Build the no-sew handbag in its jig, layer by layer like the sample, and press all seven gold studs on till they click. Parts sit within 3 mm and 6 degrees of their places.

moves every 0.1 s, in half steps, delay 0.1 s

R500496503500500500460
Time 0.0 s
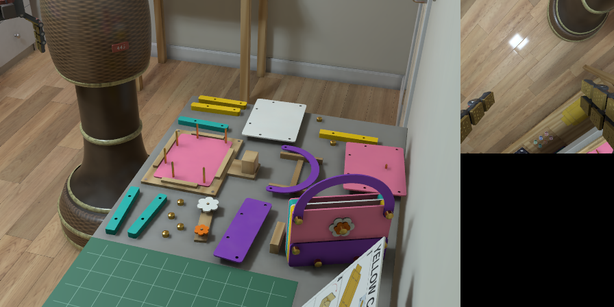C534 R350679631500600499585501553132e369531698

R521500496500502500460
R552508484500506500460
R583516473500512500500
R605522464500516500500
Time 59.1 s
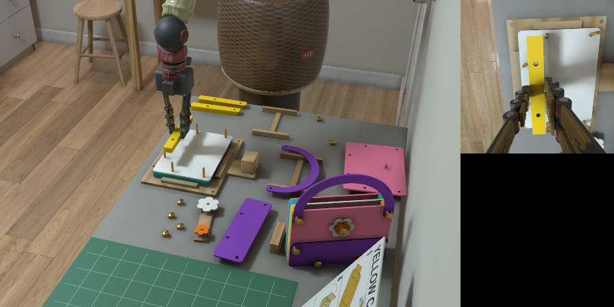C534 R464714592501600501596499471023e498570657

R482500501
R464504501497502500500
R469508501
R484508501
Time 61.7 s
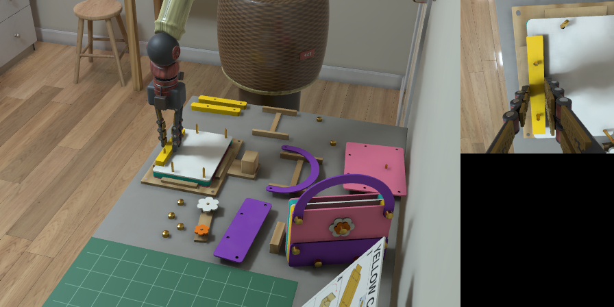C534 R458725591500600500596500470023e494579654

hold
R500498503
hold
hold
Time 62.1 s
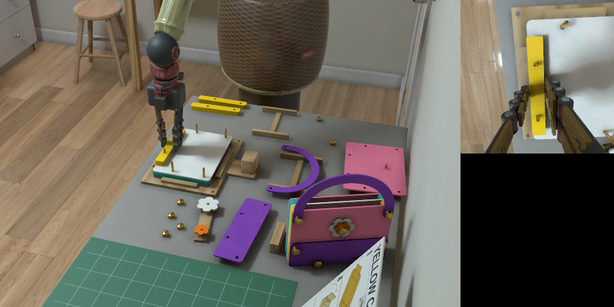C534 R458725592501600501596500470030e494580654

R502480504
R504454505499504502500
R510442520499514502500
R525452549500528500500
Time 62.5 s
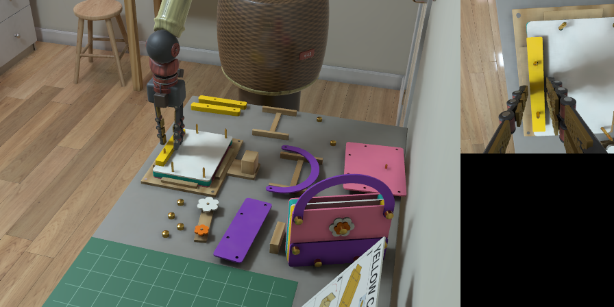C534 R458721592500600501595500469032e495576655

R537470576501544498500
R545484592500556500500
R550496599502564501500
R550502599503570500500
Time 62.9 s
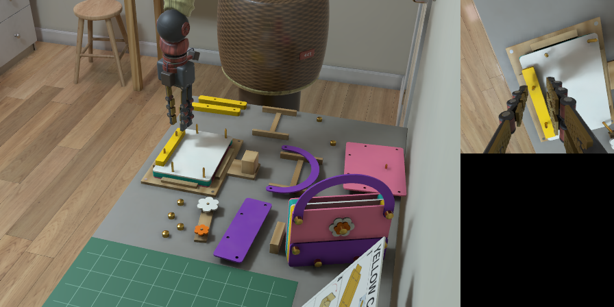C534 R465714606500600500581500442032e498563663

R550504596503572500500
R548506595503574500500
R549508598500574500500
R549510600500574500500
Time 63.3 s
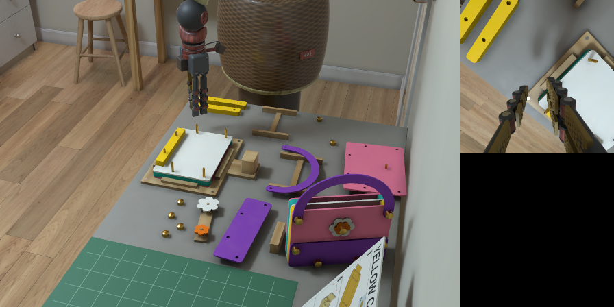C534 R476716627500600500540500408032e502555671

R551510602503568500500
R548510595503560500500
R542510580501546498500
R531508559500530500500
